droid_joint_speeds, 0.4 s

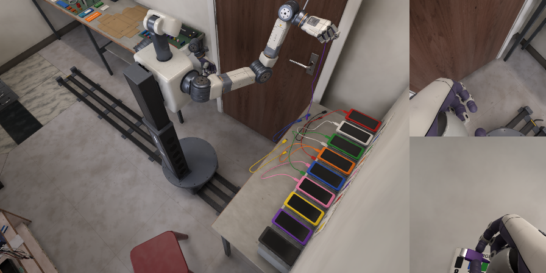R joints 77 16 7 88 -63 -97 36, 538 -564 1357, 32 -58 -75, -21 -82 54, 4, tips 18 33 106, 19 59 109, 6 45 62, -10 42 56, -22 42 51. L joints 15 27 -27 126 52 -97 54, 365 63 873, -51 -44 -74, -86 21 47, 14, tips 17 -26 106, 17 -67 108, 7 -43 74, -10 -40 66, -21 -39 60. Torso joints 694. Base. Camera -436 -925 2104, 31 45 -84, 72 -68 -10

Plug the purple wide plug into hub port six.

[0.23, -0.01, -0.08, -0.05, -0.06, -0.06, -0.15, 0.99, 0.000, 0.000, 0.000, 0.000, 0.000, 0.000, 0.000, 0.000, 0.000, 0.000, 0.000, 0.000, 0.000, 0.000, 0.000, 0.00, 0.00, 0.00, 0.00, 0.00, 0.00, 0.00, 0.85, 0.000, 0.000, 0.000, 0.000, 0.000, 0.000, 0.000, 0.000, 0.000, 0.000, 0.000, 0.000, 0.000, 0.000, 0.000, 0.000, 0.000, 0.000, 0.000]
